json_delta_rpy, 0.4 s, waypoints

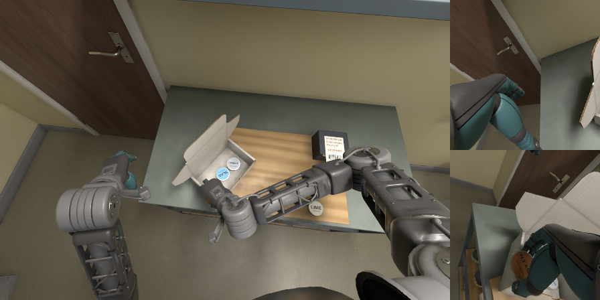R 319 -17 128, 1 -1 -100, 96 29 1, 51, tips 15 12 124, 23 78 125, 6 77 125, -10 43 56. L 428 169 274, 0 0 -100, -100 0 0, 96, tips 15 12 123, 21 -106 124, 4 -106 125, -13 -107 122. Base. Camera 213 -20 815, 34 -13 -93, -36 -93 0

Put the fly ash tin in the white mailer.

{"right": {"position": {"x": 59.9, "y": -18.9, "z": 0.9}, "rotation": {"roll": 0.6, "pitch": 0.3, "yaw": 0.0}, "grip": 0.37, "thumb": {"thumb_x": 1.3, "thumb_y": 15.0, "thumb_z": -1.8}, "index": {"index_x": -0.8, "index_y": -7.7, "index_z": -1.0}, "middle": {"middle_x": 0.0, "middle_y": -7.7, "middle_z": -1.6}, "ring": {"ring_x": 0.0, "ring_y": -0.4, "ring_z": 0.2}}, "left": {"position": {"x": -0.5, "y": -0.3, "z": -0.5}, "rotation": {"roll": -0.1, "pitch": 0.1, "yaw": 0.0}}}
